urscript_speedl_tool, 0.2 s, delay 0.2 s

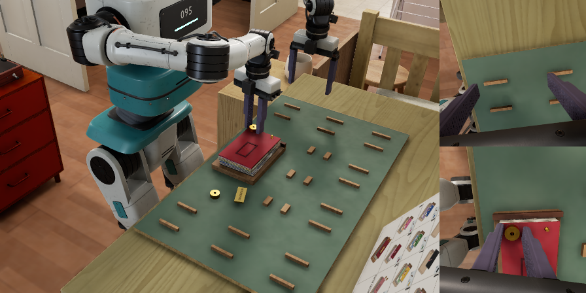R 110 768 1170, 0 100 0, 72 0 -70, 32. L 296 738 1369, 0 100 0, 84 0 -55, 117. Base. Camera 844, 1 58 81, 100 -1 0

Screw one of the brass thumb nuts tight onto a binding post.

speedl(in_tool([0.000, 0.000, 0.000, 0.00, 0.00, 2.05]), a=5) # right
rq_move(229) # right
speedl(in_tool([0.000, 0.000, 0.000, 0.00, 0.00, 0.00]), a=5) # left
rq_move(22) # left
set_base([0.000, 0.000, 0.00])
